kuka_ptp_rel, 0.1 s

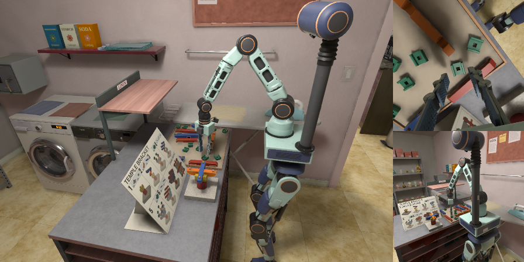R joints 7 30 21 122 -19 30 -37, 427 78 77, 0 1 -100, -91 42 0, 46. Torso joints 430. Base. Camera 182 1160 844, 22 -84 -50, -97 -24 -3

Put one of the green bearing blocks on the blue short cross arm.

PTP_REL {A1 0.04, A2 0.14, A3 -0.04, A4 -0.13, A5 -0.03, A6 0.00, A7 -0.08}
